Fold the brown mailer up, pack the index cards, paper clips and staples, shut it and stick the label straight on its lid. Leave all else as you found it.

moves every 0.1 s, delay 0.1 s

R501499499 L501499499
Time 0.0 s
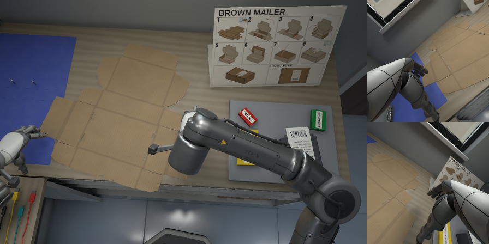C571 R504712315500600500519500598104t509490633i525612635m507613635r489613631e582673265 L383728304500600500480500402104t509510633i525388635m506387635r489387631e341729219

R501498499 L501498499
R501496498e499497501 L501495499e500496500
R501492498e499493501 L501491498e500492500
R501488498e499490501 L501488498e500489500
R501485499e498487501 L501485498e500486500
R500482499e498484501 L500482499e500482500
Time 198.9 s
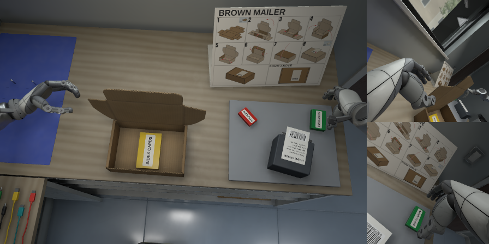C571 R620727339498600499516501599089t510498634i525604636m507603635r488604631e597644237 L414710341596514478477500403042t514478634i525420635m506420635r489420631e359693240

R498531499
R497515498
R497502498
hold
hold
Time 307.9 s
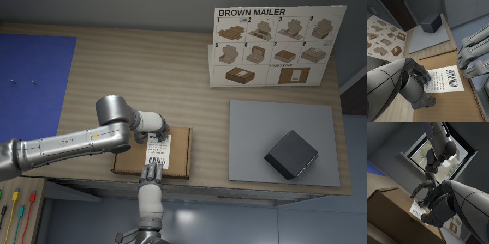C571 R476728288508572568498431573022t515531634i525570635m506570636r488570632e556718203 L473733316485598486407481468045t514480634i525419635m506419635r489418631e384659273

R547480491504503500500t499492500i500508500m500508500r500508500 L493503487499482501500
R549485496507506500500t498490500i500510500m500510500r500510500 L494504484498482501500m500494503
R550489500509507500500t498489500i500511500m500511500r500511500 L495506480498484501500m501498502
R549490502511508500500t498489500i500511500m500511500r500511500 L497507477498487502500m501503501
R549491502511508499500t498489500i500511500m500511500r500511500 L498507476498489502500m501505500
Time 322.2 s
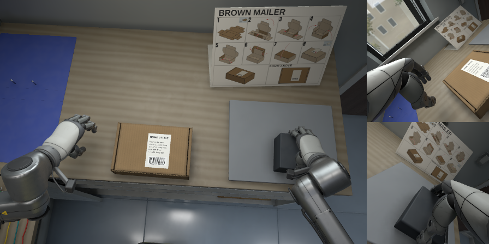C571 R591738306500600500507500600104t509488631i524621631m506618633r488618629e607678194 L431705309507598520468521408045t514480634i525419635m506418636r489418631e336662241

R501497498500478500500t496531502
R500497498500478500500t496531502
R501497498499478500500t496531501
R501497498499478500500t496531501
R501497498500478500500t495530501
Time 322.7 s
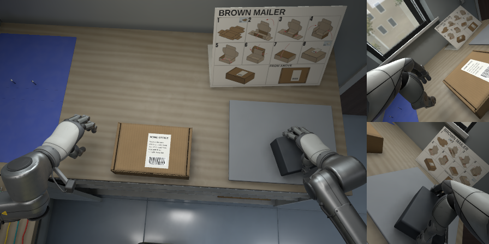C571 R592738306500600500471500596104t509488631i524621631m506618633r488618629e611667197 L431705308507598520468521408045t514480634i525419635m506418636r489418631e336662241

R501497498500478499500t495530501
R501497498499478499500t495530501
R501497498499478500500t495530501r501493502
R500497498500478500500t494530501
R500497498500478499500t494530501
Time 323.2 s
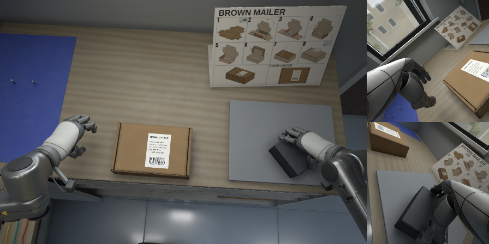C571 R593738306499600500440500580104t509488631i524622631m506619633r488618629e611663203 L431706309507598519468521408045t514480634i525419635m506418636r489418631e336662241

R500497498500478499500t494530501i501470507
R501497498500478500500t494530501m502485501
R501496498499478500500t493530501
R501496498500477499500t493530501
R500497499500478499500t493530501m500485502
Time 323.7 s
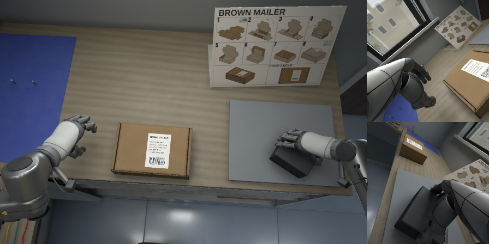C571 R594738305500600500416500554104t509488631i525621631m507619633r489618629e608665210 L431705309507598520468521408045t514480634i525419635m506418636r489418631e336662241

R501496498500479499500t493530501r500492502
R501496498500479500500t493530501
R501496498500478500500t493529501
R500496498499479499500t493530501
R500497499500479499500t493530501
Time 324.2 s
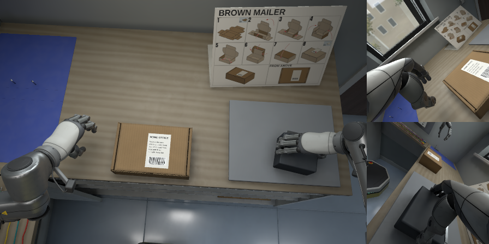C571 R596738305499600500402499519104t509488631i525621631m507619633r489618629e602665221 L431705309507598520468521408045t514480634i525419635m506418636r489418631e336662241

R500497499500480499500t493529501
R499499498500487499500t493529501
R499501498t493529501
Rt493529501
Rt493529501
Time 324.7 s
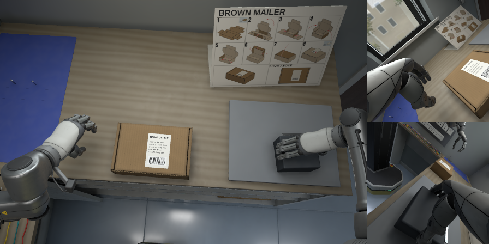C571 R596738305500600500400500496104t509488631i525621631m507619633r489618629e596665230 L431706309507598519468521408045t514480634i525419635m506418636r489418631e336662241

Rt493529501
Rt492529501
Rt494521502i500478507m501489502r500494502
Rt498507501i500493503m500496501r500498501
Rt500499500i500499500m500501500r500501500
Ri500499500r500501499
Rt500500499i500499500m500501499
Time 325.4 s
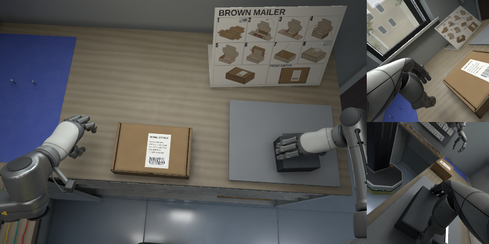C571 R596738305500600500400500495104t508486631i525623630m506620633r489619629e596665230 L431706308507598520468521408045t514480634i525419635m506418636r489418631e336662241

Ri501500500r500501499
Rt500499498i501502498m500503497r500503498
Rt499494496i501504496m500506495r500506496
R499499498t498488496i500506494m500507494r500508494
Rt499491498i500504497
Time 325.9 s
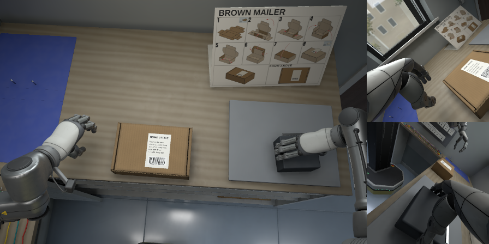C571 R596739305500600500400500494104t508483628i525625628m507623630r489623626e596665230 L431706309507598519468521408045t514480634i525419635m506418636r489418631e336662241

Ri500501499r500503498
Ri500499501
R499498499
R499493499
R499488498i500499500e502493503
R499482498e504491502
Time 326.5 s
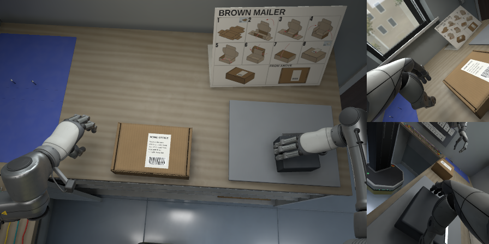C571 R596737305500600500400500494104t507474626i525628625m507628626r489629622e596665230 L431706309507598519468521408045t514480634i525419635m506418636r489418631e336662241

R499477498e505490501
R499465499e508485498
R499452499e511479497
R499446498
R499449498
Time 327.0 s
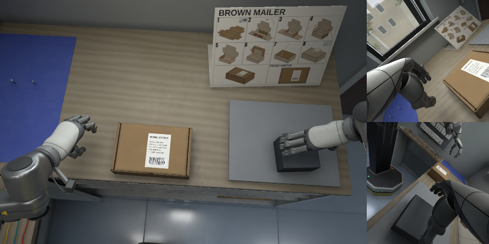C571 R596719305501600501400501494104t507474626i525627625m507628626r489629622e602657226 L431706309507598519468521408045t514480634i525419635m506418636r489418631e336662241

R499468499
hold
R499499499499500501500
hold
hold
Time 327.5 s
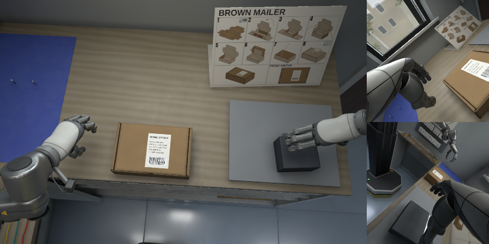C571 R596709305500600500400500494104t507474626i525627625m507628626r489629622e605651225 L431706309507598519468521408045t514480634i525419635m506418636r489418631e336662241

hold
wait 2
R499499498
hold
R499498498
hold
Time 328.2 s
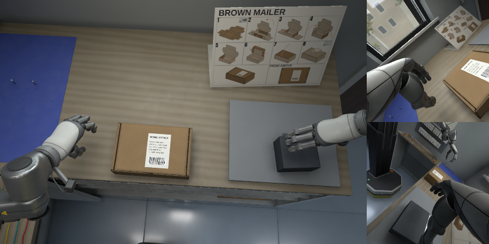C571 R596709304500600500400500494104t507474626i525627625m507628626r489629622e605651225 L431706309507598519468521408045t514480634i525419635m506418636r489418631e336662241

hold
hold
R499499499
hold
hold
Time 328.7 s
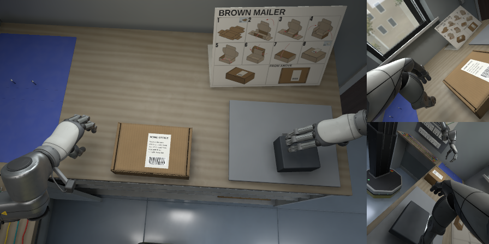C571 R596709304500600500400500494104t507474626i525627625m507628626r489629622e605651225 L431705309507598519468521408045t514480634i525419635m506418636r489418631e336662241

hold
hold
hold
hold
hold
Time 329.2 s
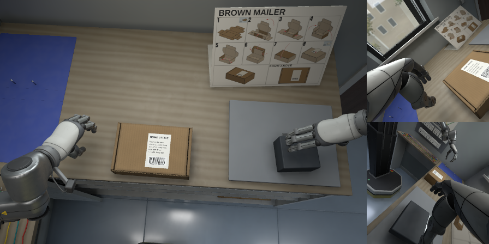C571 R596709304500600500400500494104t507474626i525627625m507628626r489629622e605651225 L431706309507598519468521408045t514480634i525419635m506418636r489418631e336662241

done
